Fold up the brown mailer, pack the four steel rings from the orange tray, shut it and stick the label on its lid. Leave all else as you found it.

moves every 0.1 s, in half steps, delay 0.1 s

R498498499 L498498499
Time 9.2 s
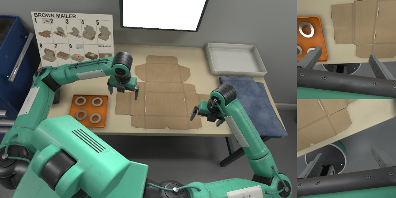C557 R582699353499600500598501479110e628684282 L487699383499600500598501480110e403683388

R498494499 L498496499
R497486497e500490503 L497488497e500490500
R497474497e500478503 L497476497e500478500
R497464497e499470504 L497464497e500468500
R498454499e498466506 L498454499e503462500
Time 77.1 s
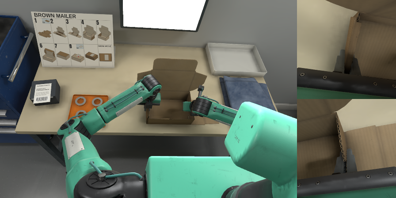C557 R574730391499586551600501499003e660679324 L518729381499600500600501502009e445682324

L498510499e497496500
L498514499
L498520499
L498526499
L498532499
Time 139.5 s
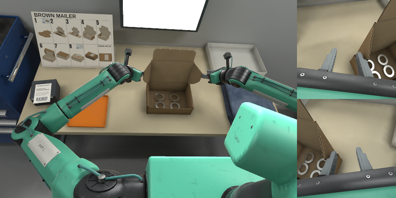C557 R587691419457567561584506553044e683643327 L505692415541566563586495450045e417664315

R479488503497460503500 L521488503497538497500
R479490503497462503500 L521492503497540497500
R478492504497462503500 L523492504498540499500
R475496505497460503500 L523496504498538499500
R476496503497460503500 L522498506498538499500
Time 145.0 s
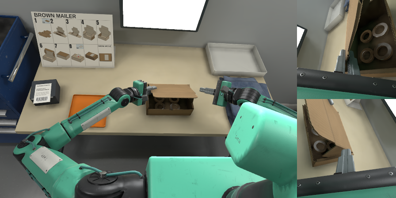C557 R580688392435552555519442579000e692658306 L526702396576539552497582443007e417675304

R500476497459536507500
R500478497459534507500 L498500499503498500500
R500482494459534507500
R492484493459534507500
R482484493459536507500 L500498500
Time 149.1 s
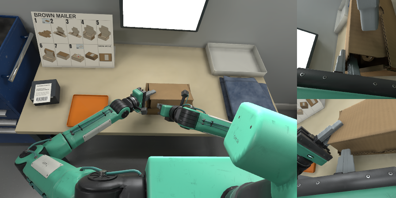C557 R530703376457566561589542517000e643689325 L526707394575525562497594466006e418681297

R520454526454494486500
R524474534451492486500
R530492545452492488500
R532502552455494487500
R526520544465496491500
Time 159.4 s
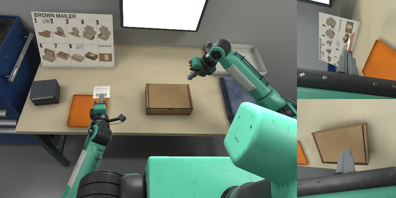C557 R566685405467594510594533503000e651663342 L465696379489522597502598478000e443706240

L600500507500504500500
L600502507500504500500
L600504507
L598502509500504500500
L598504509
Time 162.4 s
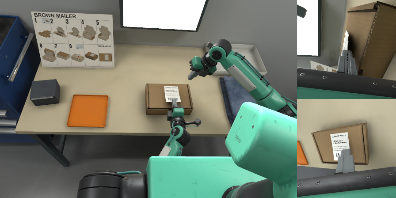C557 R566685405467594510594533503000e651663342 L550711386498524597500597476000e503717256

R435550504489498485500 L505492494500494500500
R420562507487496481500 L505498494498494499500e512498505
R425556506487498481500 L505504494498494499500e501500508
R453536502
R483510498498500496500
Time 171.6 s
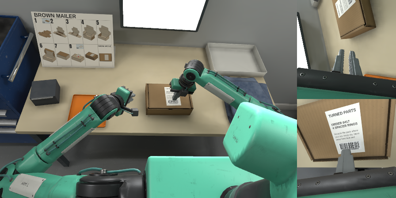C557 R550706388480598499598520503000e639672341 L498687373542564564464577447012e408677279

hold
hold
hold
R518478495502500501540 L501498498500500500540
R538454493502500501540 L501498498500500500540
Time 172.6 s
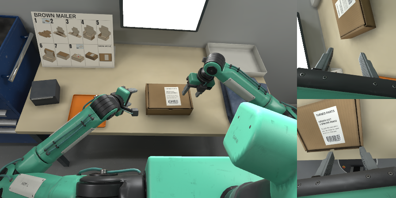C557 R568691386480598500598520503060e653667338 L498687373543564564465577447060e408677279

R596466488e571472467
R586478490
R569488491498500499500
R541496493
hold
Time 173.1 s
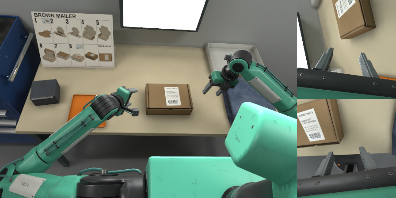C557 R590685383480598500598520503060e670661330 L498687373543564564464577447060e408677279

hold
R498498499
hold
hold
L500496497
L498496496
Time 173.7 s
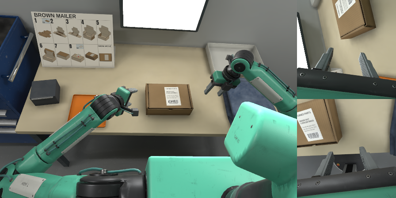C557 R591685383480598500598520503060e672661329 L498687373543564564464577447060e408677279

hold
hold
hold
hold
hold
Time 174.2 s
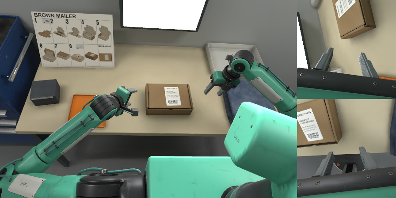C557 R590685383480598500598520503060e671661329 L498686373543564564464577447060e408676279

hold
hold
hold
hold
hold
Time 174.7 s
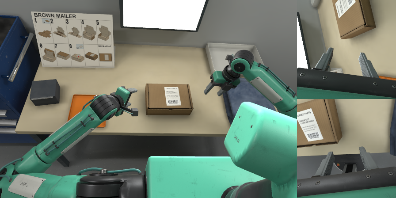C557 R590685383480598500598520503060e671661329 L498686373543564564464577447060e408676279

done
